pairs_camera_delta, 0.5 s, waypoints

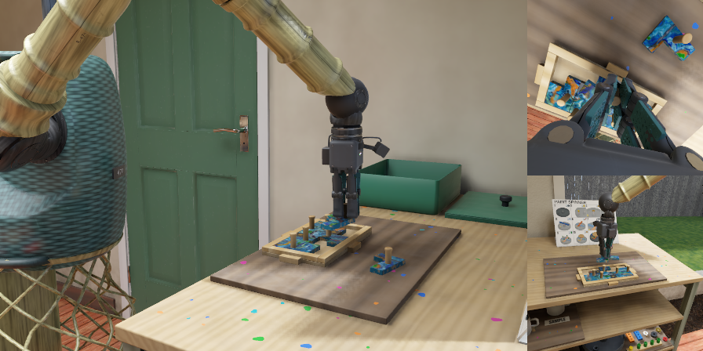R 175 69 1084, 3 98 19, -37 18 -91, 8. Base. Camera 370, -1 -98 -18

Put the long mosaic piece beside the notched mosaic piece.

position x=-36 y=+8 z=-20 rotation rx=-0.4 ry=-11.9 rz=-1.6 grip=-7 | base forward=+0 left=+0 turn_left=+0.0
